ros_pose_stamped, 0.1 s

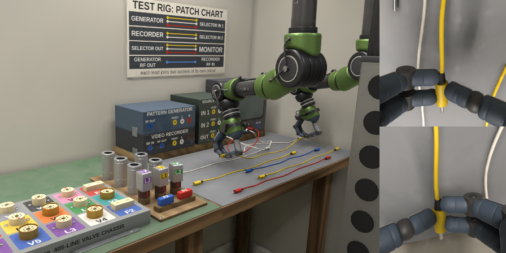R 330 -330 34, 14 -12 -98, 99 -4 15, 4, tips 0 -14 126, 12 6 130, -12 8 130. L 349 177 34, 19 5 -98, -98 4 -19, 4, tips 0 10 126, 12 -11 129, -12 -12 130. Base. Camera -471 1099 413, 72 -66 -21, -67 -74 3
right_pose: {position: {x: 0.3299, y: -0.3296, z: 0.0339}, orientation: {x: 0.720, y: 0.688, z: 0.009, w: 0.093}}
right_gripper: {position: 0.0042}
right_thumb: {thumb_x: 0.0000, thumb_y: -0.0144, thumb_z: 0.1260}
right_index: {index_x: 0.0115, index_y: 0.0059, index_z: 0.1295}
right_middle: {middle_x: -0.0115, middle_y: 0.0078, middle_z: 0.1299}
left_pose: {position: {x: 0.3486, y: 0.1770, z: 0.0343}, orientation: {x: -0.690, y: 0.717, z: -0.051, w: 0.087}}
left_gripper: {position: 0.0044}
left_thumb: {thumb_x: 0.0000, thumb_y: 0.0101, thumb_z: 0.1259}
left_index: {index_x: 0.0115, index_y: -0.0112, index_z: 0.1292}
left_middle: {middle_x: -0.0115, middle_y: -0.0116, middle_z: 0.1300}
base: {forward: 0.0000, left: 0.0000, turn_left: 0.000}

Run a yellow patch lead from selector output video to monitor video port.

right_pose: {position: {x: 0.3323, y: -0.3223, z: 0.0361}, orientation: {x: 0.702, y: 0.706, z: 0.011, w: 0.094}}
right_gripper: {position: 0.0000}
right_thumb: {thumb_x: 0.0000, thumb_y: -0.0058, thumb_z: 0.1216}
right_index: {index_x: 0.0115, index_y: -0.0013, index_z: 0.1248}
right_middle: {middle_x: -0.0115, middle_y: -0.0004, middle_z: 0.1252}
left_pose: {position: {x: 0.3505, y: 0.1723, z: 0.0364}, orientation: {x: -0.672, y: 0.733, z: -0.059, w: 0.086}}
left_gripper: {position: 0.0000}
left_thumb: {thumb_x: 0.0000, thumb_y: 0.0026, thumb_z: 0.1217}
left_index: {index_x: 0.0115, index_y: -0.0035, index_z: 0.1251}
left_middle: {middle_x: -0.0115, middle_y: -0.0026, middle_z: 0.1248}
base: {forward: 0.0001, left: 0.0000, turn_left: 0.000}
